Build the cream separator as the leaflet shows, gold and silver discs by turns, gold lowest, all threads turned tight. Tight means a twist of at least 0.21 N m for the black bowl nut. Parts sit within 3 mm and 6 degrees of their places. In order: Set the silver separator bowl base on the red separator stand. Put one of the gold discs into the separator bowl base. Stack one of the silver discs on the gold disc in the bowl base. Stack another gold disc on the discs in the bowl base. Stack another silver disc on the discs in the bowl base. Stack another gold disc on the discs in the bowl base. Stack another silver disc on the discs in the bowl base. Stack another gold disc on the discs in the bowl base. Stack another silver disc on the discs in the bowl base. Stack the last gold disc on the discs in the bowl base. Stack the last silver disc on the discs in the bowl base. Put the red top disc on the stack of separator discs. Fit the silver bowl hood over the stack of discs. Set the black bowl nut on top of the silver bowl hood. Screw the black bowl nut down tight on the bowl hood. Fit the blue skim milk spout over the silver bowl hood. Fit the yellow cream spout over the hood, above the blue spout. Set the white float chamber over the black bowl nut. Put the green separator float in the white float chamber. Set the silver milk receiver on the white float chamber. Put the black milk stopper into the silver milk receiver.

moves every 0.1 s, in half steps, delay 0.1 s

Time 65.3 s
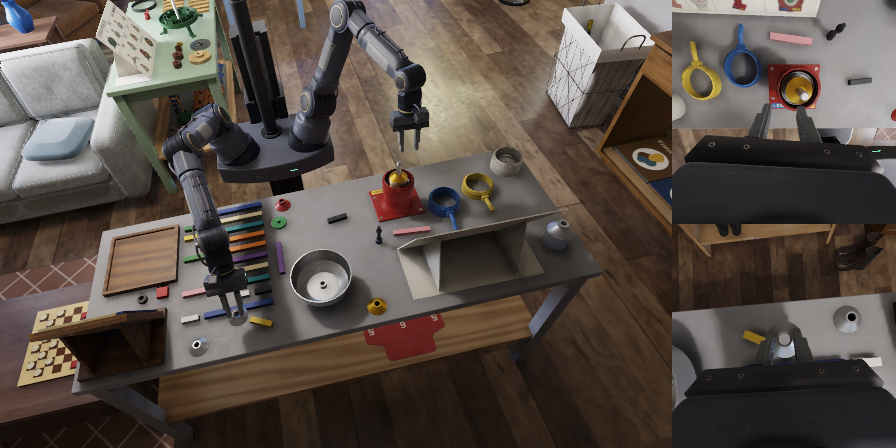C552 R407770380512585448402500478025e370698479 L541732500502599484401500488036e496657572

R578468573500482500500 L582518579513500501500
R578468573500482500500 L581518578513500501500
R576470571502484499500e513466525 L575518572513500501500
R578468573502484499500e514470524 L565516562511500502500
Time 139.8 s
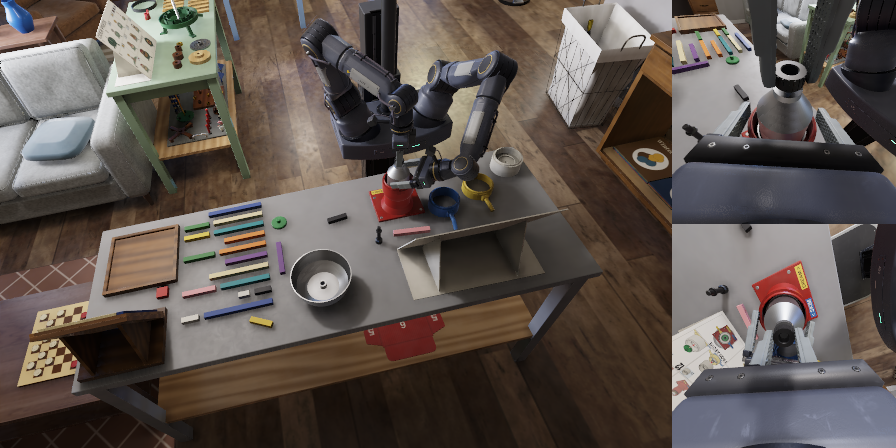C552 R531740493500600500521500598030e475659543 L530755494417542536539500592095e606688533

hold
R500500503500504500500
hold
hold
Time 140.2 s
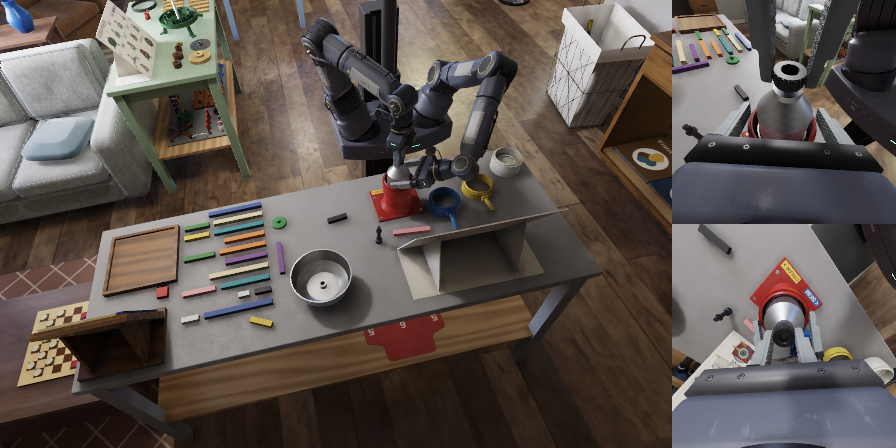C552 R531740493500600500547500588030e475659543 L530755494417542536539500592095e606688533

R500500503500500500511 L500498503500500500460
L500498503500500500460
L500498503500500500460
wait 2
L501500502500500500460
L501500502499500498490
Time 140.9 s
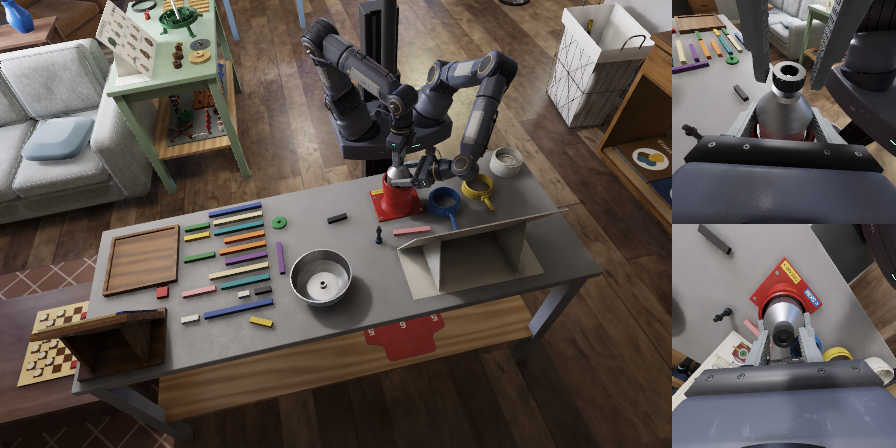C552 R531740493500600500547500588041e475659543 L529755494417542536539500592075e606688533

L501500502499500498490
R501498502500492500500 L501500502500500500490
R501498502500456500500
R500500500500416500500
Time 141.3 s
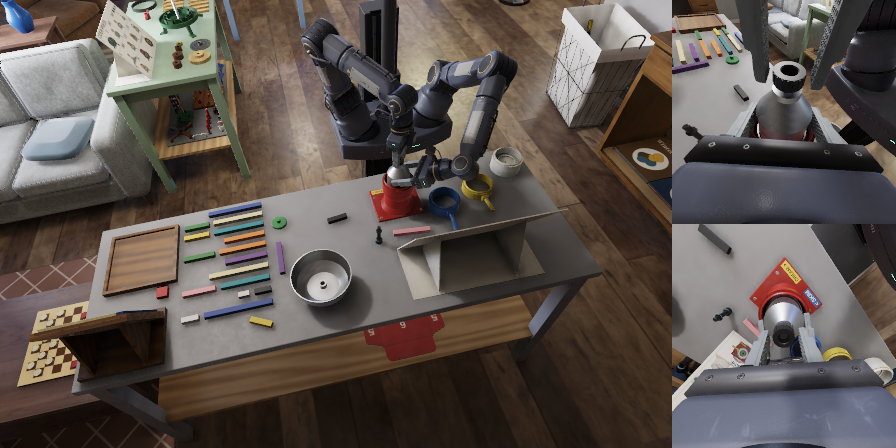C552 R531740493500600500545500589041e475659543 L530755494417542536539500592075e606688533

R498500501500396500500
R500498503500394500500
R500498503500392500500
R501500502500392500500e486512483
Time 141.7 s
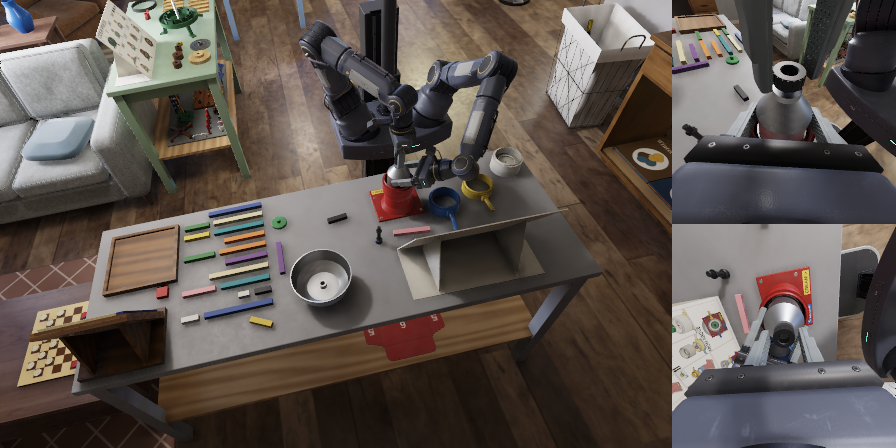C552 R531740493500600500479500598041e473660542 L530755494417542536539500592075e607688533

R501500502500392500500
R500498503500392500500
R500498503500392500500
R500498503500392500500
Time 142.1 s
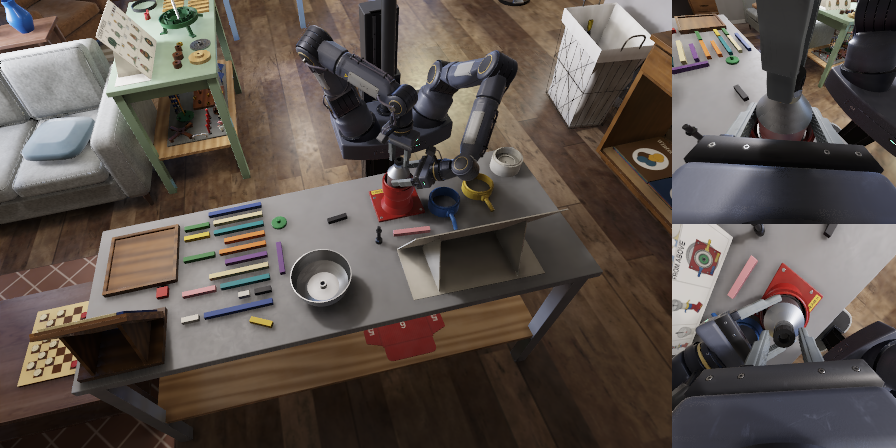C552 R531740493500600500416500554041e470662539 L530755494417542536539500592075e607688533

R501500502500394500500e488514479
R501500502500392500500
R498500501501394502500
R498498501498392501500
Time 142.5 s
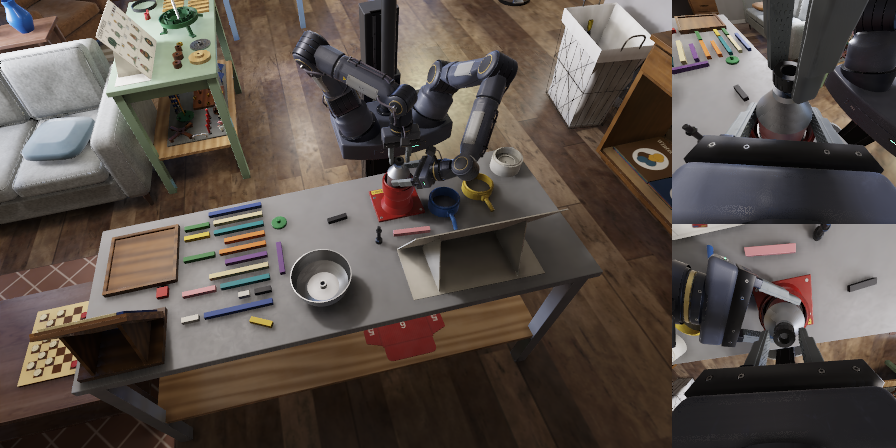C552 R531740493500600500402500479041e467664536 L530755494417542536539500592075e607688533

R501498502500392500500
R500498503500392500500e487520478
R500500503500390500500
R500500503500392500500
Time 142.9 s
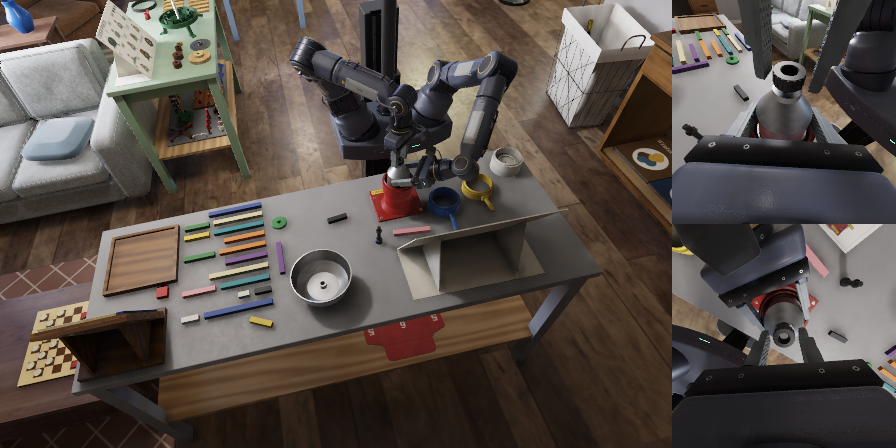C552 R531740493500600500446500416041e465667533 L530755494417542536539500592075e607688533

R501500502500392500500
R500498500498392501500e487524475
R500498503498392501500
R500498503500394500500
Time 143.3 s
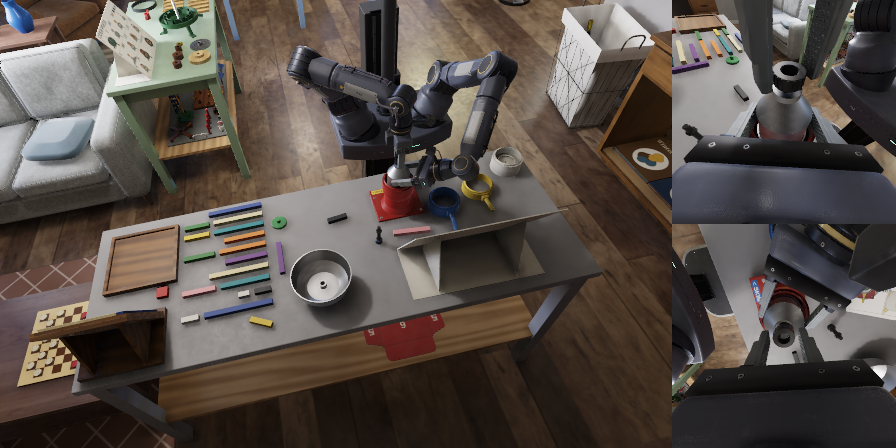C552 R531740493500600500522500402041e462671529 L530755494417542536539500592075e607688533

R501500502500394500500
R501500502500392500500e489530471
R501500504500394500500
R500498503500392500500
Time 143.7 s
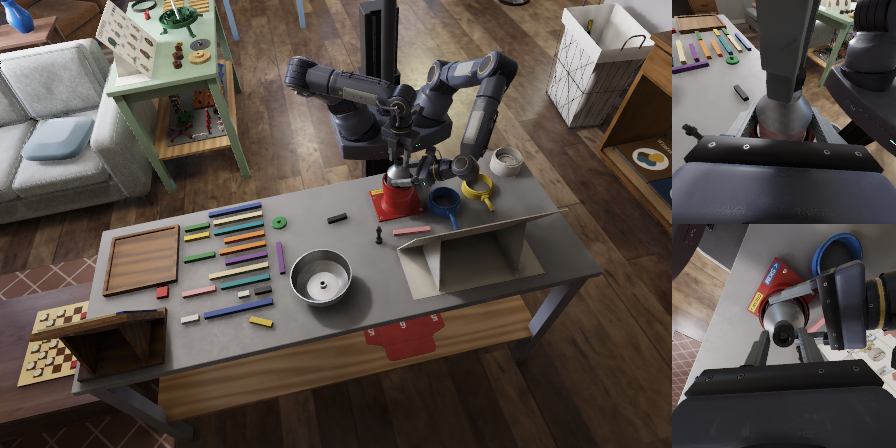C552 R531740493500600500584500446041e459676524 L530755494417542536539500592075e607688533

R500498503498394501500e493534473
R500500500500392500500
R501500502500392500500
R500498503500392500500
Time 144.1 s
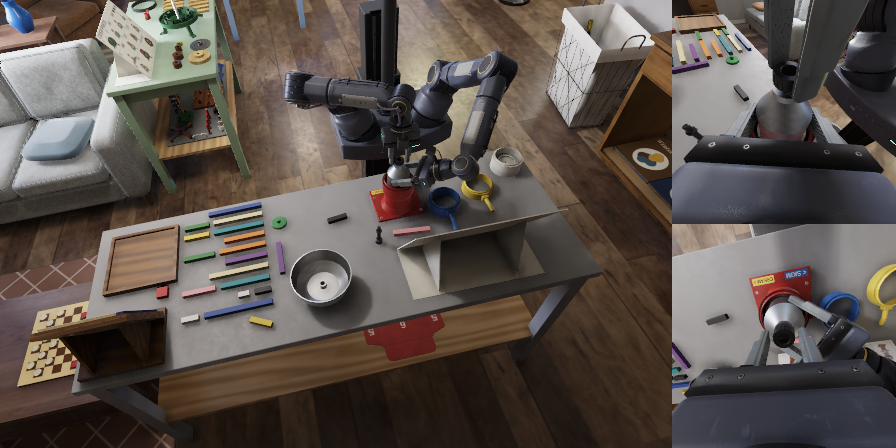C552 R531740493500600500598500521041e457683519 L530755494417542536539500592075e607688533

R500498503498394501500e499536474
R500500503500398500500
R501500502500436500500
R501498502500476500500
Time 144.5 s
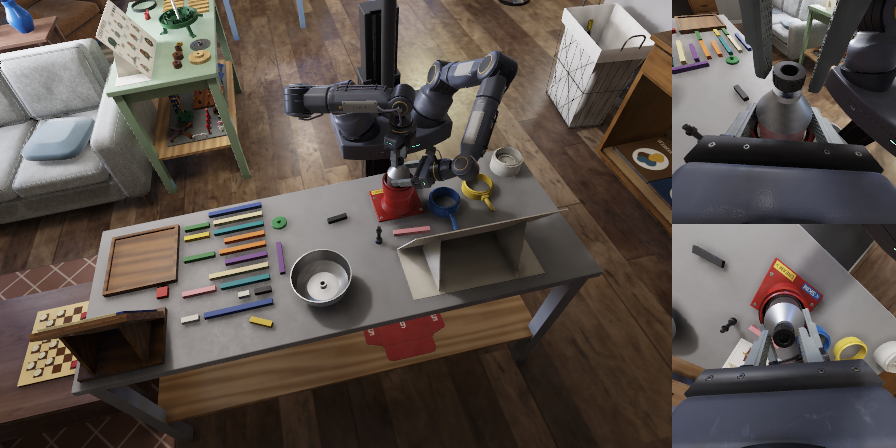C552 R531740493500600500556500583041e456690514 L530755494417542536539500592075e607688533

hold
R500498503500500500460
hold
hold
